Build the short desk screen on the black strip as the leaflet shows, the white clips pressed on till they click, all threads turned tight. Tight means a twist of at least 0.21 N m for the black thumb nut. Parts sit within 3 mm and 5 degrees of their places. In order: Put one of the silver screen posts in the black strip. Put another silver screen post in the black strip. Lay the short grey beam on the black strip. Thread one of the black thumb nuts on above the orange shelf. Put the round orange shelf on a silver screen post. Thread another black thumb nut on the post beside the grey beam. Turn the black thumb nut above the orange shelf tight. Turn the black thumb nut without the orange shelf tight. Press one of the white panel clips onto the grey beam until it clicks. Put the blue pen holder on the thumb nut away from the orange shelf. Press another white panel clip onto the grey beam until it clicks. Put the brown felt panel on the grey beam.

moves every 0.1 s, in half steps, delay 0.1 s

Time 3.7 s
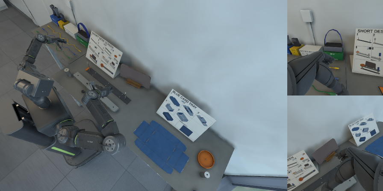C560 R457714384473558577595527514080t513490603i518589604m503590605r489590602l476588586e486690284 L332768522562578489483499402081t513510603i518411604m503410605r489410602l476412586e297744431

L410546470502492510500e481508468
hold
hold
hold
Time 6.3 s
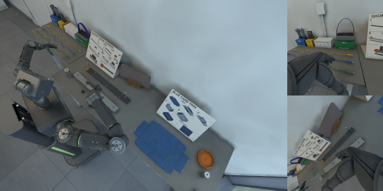C560 R436712386435515574546585524080t513490603i518589604m503590605r489590602l476588586e492706287 L311779517557582493489500401081t513510603i518411604m503410605r489410602l476412586e293747423

R488402483504498646500e501608489
R523390480502502656500e494610481
R565388474500504664500e485614472
R608394469499506670500e475614465
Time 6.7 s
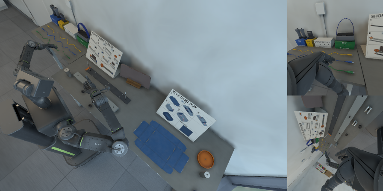C560 R433696384445461574469592525080t513490603i518589604m503590605r489590602l476588586e492723285 L311779517557582493489500401081t513510603i518411604m503410605r489410602l476412586e293747423

R652410465499508674500e466612456
R690438457498510676500e456608449
R719474448499512679500
R737516436499516679500
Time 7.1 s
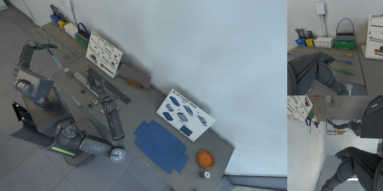C560 R456679380505436576407525527080t513490603i518589604m503590605r489590602l476588586e488740278 L312779517557582493489500401081t513510603i518411604m503411605r489410602l476412586e293747423

R743558424500518677500
R734600410503520672500
R716634397506522669500e423558427
R689660385507524663500e420546428
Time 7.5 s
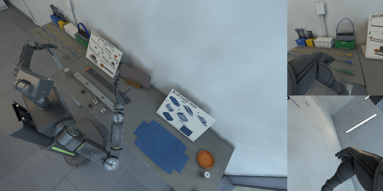C560 R498686368562474574432436535080t513490603i518589604m503590605r489590602l476588586e477753266 L312779517557582493489500401081t513510603i518411604m503410605r489410602l476412586e293747423

R655676377508526657500
R619682372506528647500
R581680371507530636500
R551670373507532627500
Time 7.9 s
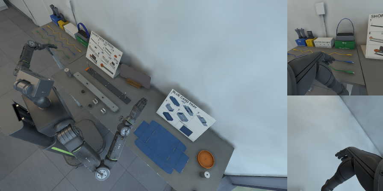C560 R526716349567535566514407535080t513490603i518589604m503590605r489590602l476588586e464758254 L312779517557582493489500401081t513510603i518411604m503410605r489410602l476412586e293747423

R523654379506530617500
R502634386505530606500e445482450
R485616396503528596500e452476453
R473596408504526585500e458470459
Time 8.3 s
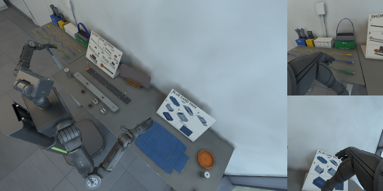C560 R532744328539571559575439524080t513490603i518589604m503590605r489590602l476588586e453757244 L311779516557582494489500401081t513510603i518411604m503410605r489410602l476412586e293747423

R468578421502522575500e464470464
R466560434501518564500e471468469
R467546445501516552500e479470476
R472534459499512542500e483476480
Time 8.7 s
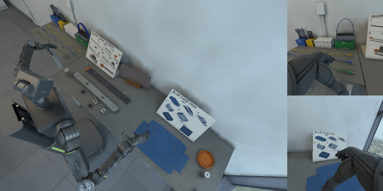C560 R526759314512581557597478511080t513490603i518589604m503590605r489590602l476588586e446752237 L311779516557582494489500401081t513510603i518411604m503410605r489410602l476412586e293747423

R477522470500508531500e489482486
R485514481499506520500e494486490 L500498500
R492508489
hold
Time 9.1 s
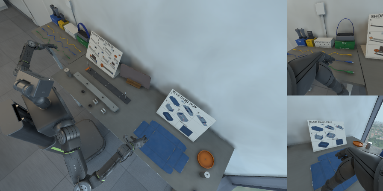C560 R522763309499582557600498505080t513490603i518589604m503590605r489590602l476588586e444749234 L311779516557582494489500401081t513510603i518411604m503410605r489410602l476412586e293747423

hold
hold
R501496498 L501496498
R501484498e500486500 L501484498e501486498
R501466498e500468500 L501466498e500468500
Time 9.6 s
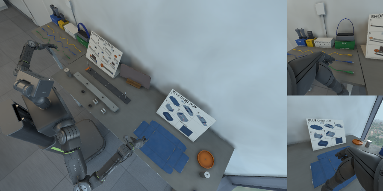C560 R521764308498582557600500504080t513490603i518589604m503590605r489590602l476588586e444748234 L312778517557582494489500401081t513510603i518411604m503410605r489410602l476412586e293747423

R500450500e500452500 L500448500e500452500
R498442499e502446501 L498440499e498446499
R498444499e502448501 L498442499e498448499
R501454498e500452500 L501454498e501452498
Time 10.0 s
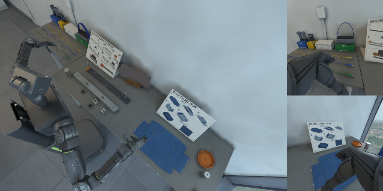C560 R521755308498582557600500504080t513490603i518589604m503590605r489590602l476588586e444742234 L311770517557582494489500401081t513510603i518411604m503410605r489410602l476412586e293740423

R501474498e497466501 L501472498e501468498
hold
hold
hold
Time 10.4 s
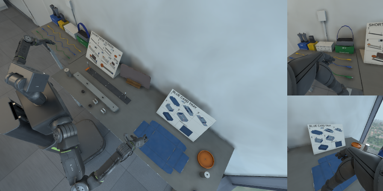C560 R521751308498582557600500504080t513490603i518589604m503590605r489590602l476588586e444736234 L311766516557582494489500401081t513510603i518411604m503411605r489410602l476412586e293734423

hold
B501497501
B504490505
B509479510
B514468516
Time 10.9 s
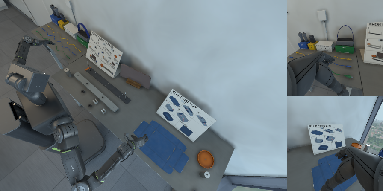C560 R523750309498582557600499505080t513490603i518589604m503590605r489590602l476588586e446736234 L311766515557582494490500401081t513510603i518411604m503410605r489410602l476412586e294734422

B519458520
B523451524
B526445527
B527441529
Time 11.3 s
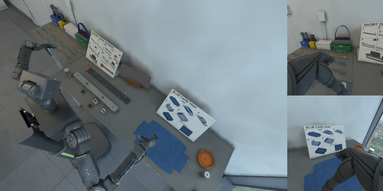C560 R543751308494582557599500511080t513490603i518589604m503590605r489590602l476588586e467736230 L319765501557582498496500400081t513510603i518411604m503410605r489410602l476412586e305734409

B528438530
B528439530
B527441529
B525446527
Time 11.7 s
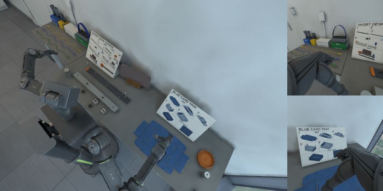C560 R569751310489582556598500520080t513490603i518589604m503590605r489590602l476588586e500736226 L329765483557582503505500400081t513510603i518411604m503411605r489410602l476412586e323734390

B522452523
B518461519
R495496502500500500500 B513471514
B508481510
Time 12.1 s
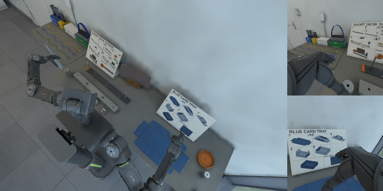C560 R590752314485582555596500526080t513490603i518589604m503590605r489590602l476588586e528736225 L339765471557582507511500401081t513510603i518411604m503410605r489410602l476412586e339734377

hold
hold
hold
hold
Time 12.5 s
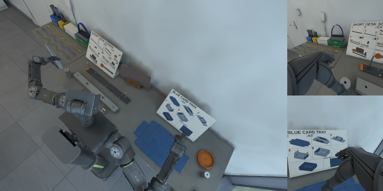C560 R592751315484582555596500527080t513490603i518589604m503590605r489590602l476588586e534735225 L339766469557582507512500401081t513510603i518411604m503410605r489410602l476412586e343734373

hold
hold
hold
hold
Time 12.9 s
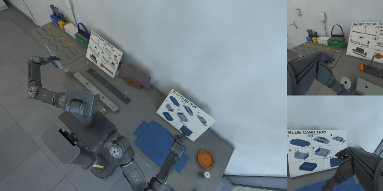C560 R592751315484582555596500527080t513490603i518589604m503590605r489590602l476588586e534735225 L339766469557582507512500401081t513510603i518411604m503410605r489410602l476412586e343734373

hold
R511506483500508500500t500505501i500495501m500495500r500495500l500497502 L498516499t500496501i500505501m500505500r500505500l500503502
R525514463500516500500 L498532499
R544524439500528500500t500504501i500496501m500495500r500495500l500497502 L494554499t500496501i500504501m500505500r500505500l500503502
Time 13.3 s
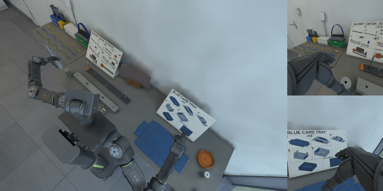C560 R593751314486582555597500525080t513492604i518586605m503587605r490587602l476586587e534736225 L339767469557582507512500401081t513508604i518414605m503413605r490413602l476414587e343734373

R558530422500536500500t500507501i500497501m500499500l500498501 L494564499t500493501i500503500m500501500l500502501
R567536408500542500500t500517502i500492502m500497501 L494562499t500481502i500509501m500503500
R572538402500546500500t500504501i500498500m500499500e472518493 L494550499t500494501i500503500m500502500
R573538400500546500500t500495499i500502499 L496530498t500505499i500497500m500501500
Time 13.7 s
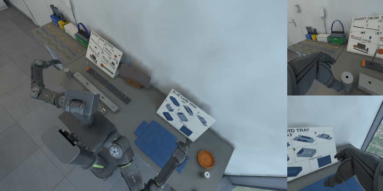C560 R603756301497582557600500505064t513504606i518579607m503583606r490584602l476584588e529740224 L338777469557582507512500401064t513495606i518422606m503417605r490416602l476416588e345738375

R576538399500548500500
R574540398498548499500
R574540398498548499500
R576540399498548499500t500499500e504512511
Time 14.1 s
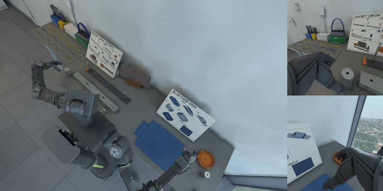C560 R616763284512582556598500479074t513496605i518583605m503583605r490584602l476584588e526743224 L338780469557582507512500401074t513504605i518417606m503417605r490416602l476416588e346739376

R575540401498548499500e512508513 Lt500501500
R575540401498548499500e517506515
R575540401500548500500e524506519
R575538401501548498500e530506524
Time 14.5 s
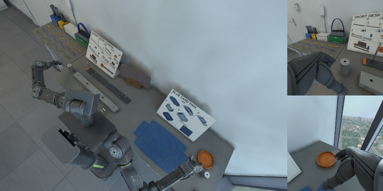C560 R627769270525582551590500456075t512496605i518583605m503583605r490584602l476584588e527744226 L338780469557582507512500401075t513505605i518417606m503417605r490416602l476416588e346739376

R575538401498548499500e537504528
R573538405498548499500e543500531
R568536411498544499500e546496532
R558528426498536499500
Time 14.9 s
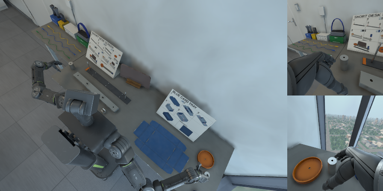C560 R641776251539582542573501431075t512496605i518583605m503583605r490584602l476584588e533745230 L338780469557582507512500401075t513505605i518417606m503417605r490416602l476416588e346739376

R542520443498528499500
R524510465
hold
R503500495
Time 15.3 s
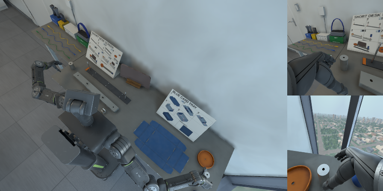C560 R648780242545582536562500421075t512496605i518583605m503583605r490584602l476584588e539744234 L338780469557582507512500401075t513505605i518417606m503417605r490416602l476416588e346739376

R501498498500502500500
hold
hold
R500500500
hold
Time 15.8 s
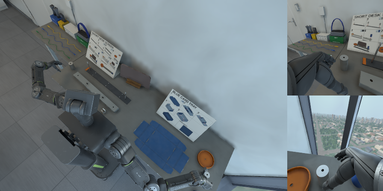C560 R649779242545582535561500421075t512496605i518583605m503583605r490584602l476584588e539744234 L338780469557582507512500401075t513505605i518417606m503417605r490416602l476416588e346739376

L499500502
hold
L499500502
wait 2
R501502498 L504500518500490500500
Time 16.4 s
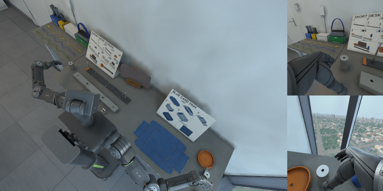C560 R649780242545582535561500421075t512496605i518583605m503583605r490584602l476584588e539744235 L338780469557582507512500401075t513505605i518417606m503417605r490416602l476416588e346739376

R499504497 L510500541500482500500
R501504498 L519500568500470500500
L525500584500464500500
L524498582500466500500
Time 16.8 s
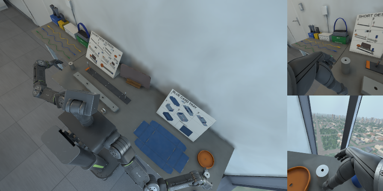C560 R649780241545582535561500421075t512496605i518583605m503583605r490584602l476584588e539744235 L339780475556582512521500402075t513505605i518417606m503417605r490416602l476416588e347739379

L518498565502472501500e511482535
R499500497 L510498539
L504498518502492501500
L500498504
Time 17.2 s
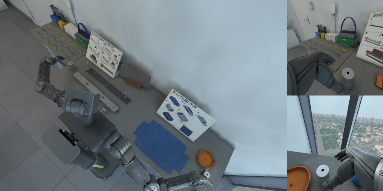C560 R649780242545582535561500421075t512496605i518583605m503583605r490584602l476584588e539744235 L343780487553582521537500407075t513505605i518417606m503417605r490416602l476416588e350736385

hold
hold
R506512505t500502500i500498500m500497500r500497500 L508512502t500498500i500501500m500503500r500503500
R515526510t500504500i500495500m500495500r500495500l500499501 L518526505t500495500i500504500m500505500r500505500l500501501
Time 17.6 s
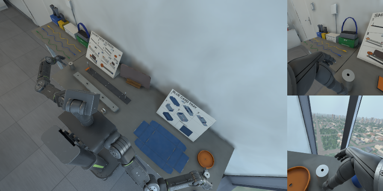C560 R649780241545582535561500421075t512496605i518583605m503583605r490584602l476584588e539744235 L343780487553582522538500407075t513505605i518417606m503417605r490416602l476416588e350736386

R521538515t500504500m500495500r500495500 L527540509m500505500r500505500
R526546520t500504500i500496500m500495500r500495500l500497501 L532546512t500496500m500505500r500505500l500503501
R526548520t500504500i500496500m500495500r500495500l500496502 L532548512t500496500i500503500m500505500r500505500l500504502
R526546520i500496500m500495500r500495500l500495502 L532546512t500496500m500505500r500505500l500505502
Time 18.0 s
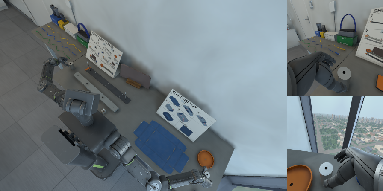C560 R652787244545582535561500421063t513501605i518577605m503577605r490577602l477580590e543745239 L347787489553582522538500407064t513499605i518421606m503424605r490423602l477420590e352739387

R523540516t500504500i500496500m500495500r500495500l500495501 L527540509t500496500i500503500m500505500r500505500l500505501
R518534514t500504500i500496500m500495500r500495500 L522534509t500496500i500503500m500505500r500505500
R512522508i500496500m500495500r500495500l500494500 L513522505t500496500m500505500r500505500l500506500
Rt500503500i500495500m500495500r500495500l500494500 Lt500496500i500503500m500505500r500505500l500506500
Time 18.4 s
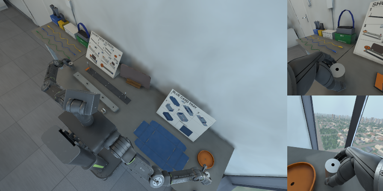C560 R656794247545582535561500421053t513505605i518572605m504570605r490571602l477574591e547746246 L352793491553582522538500407054t513494605i518425606m504430605r490429602l477426591e356742389

Rt500503500i500495500m500495500r500495500l500494500 Lt500496500m500505500r500505500l500506500
Rt500504500i500495500m500495500r500495500l500494500 Lt500496500i500503500m500505500r500505500l500506500
Rt500504500i500495500m500495500r500495500l500494500 Lt500496500i500503500m500505500r500505500l500506500
Rt500504500i500495500m500495500r500495500l500494500 Lt500496500m500499500r500505500l500506500
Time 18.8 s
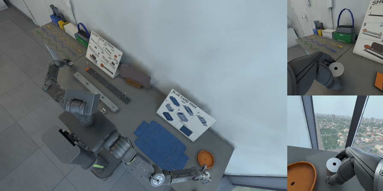C560 R657794248545582535561500421043t513509605i517566605m504565605r490565602l477565591e548746248 L352794491553582522538500407045t513490605i517428606m504436605r490435602l477435591e357743390

Rt500505500i500495500m500495500r500495500l500494500 Lt500496500i500503500m500498500r500505500l500506500
Rt500500499i500495500m500500499r500495500l500494500 Lt500501500i500503500r500505500l500506500
Ri500494500r500495500l500495500 Li500504500r500505500l500505500
Rt500505500i500498500m500498500l500498500 Li500504500r500505500l500505500
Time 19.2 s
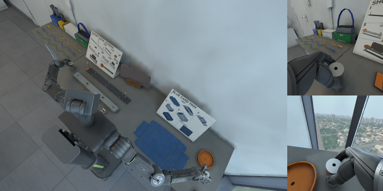C560 R657795248545582535561500421039t513510604i518561606m504562605r490558602l477558591e548746248 L352794491553582522538500407042t513488605i517432606m504434605r490441602l477442591e357743390

Rt501514499i500496499m500496500 Li500505500r500499500l500505500
Rt501517498i500495498m500495499 Li500506500r500499500l500505500
Rt501515498r500498499 Li500507500l500505500
Rt500515498i500492499m500494499r500497499l500499500 Li500507500l500505500
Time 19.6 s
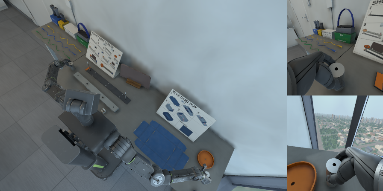C560 R657794248545582535561500421036t513512604i518560605m503562605r490556602l477556591e548746248 L352794491553582522538500407041t513490605i517438606m504435605r490442602l477449592e357743390

R497498496i500492499 Lt500495499i500503499m500501499r500501500l500495500
Rt500516498r500498500 Lt500489499i500504499m500503500l500490500
Rt500516497i499492498m500494498 Lt501486498i500505498m500503499r500502500
Rt500517497 Lt501488499
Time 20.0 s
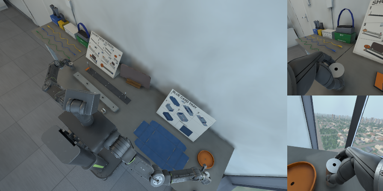C560 R657794247545582535561500421035t513512605i518560606m503561606r489556602l477556591e548746248 L352794491553582522538500407037t513488604i518439606m504436605r490443602l476444592e357743390

Rr500498499 Lt501488498i500508498m500502499r500502499
Lt501488498i500509498m500502500
Rt499518497i500491498
R499488497m501493499 L498488499
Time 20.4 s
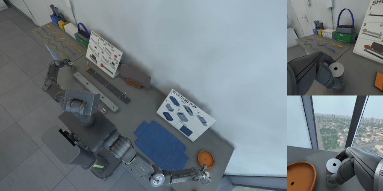C560 R657794247545582535561500421035t513512605i517560605m503561605r489555602l477556591e548746248 L352794491553582522538500407036t513487604i518439605m504437605r489443602l476441592e357743390

R499468497t499519497 L498468499
R494444504501498498500m501493498 L503444499
R485426512501494498500e482480452 L508424497
R464428531500484500500t501520496i499490497m500492497r501498500 L527412496t501487498i499509498
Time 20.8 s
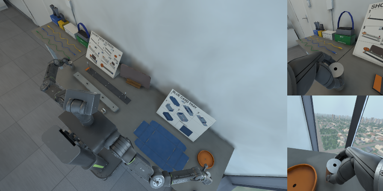C560 R656790247545582535561500421035t512512605i518559605m504561606r489555602l477556591e547745245 L352790491553582522538500408036t513487604i518439605m504437605r489443602l476441592e355741389

R440442557500472500500 L555408494t501485498i499510498m500503499e460450477
R418460577500462500500 L580408493500502500500t501483497i499511498
R408472588500458500500 L596412493i499512497m500504499r500502500
R405476591500456500500 L600414493500504500500t501483497
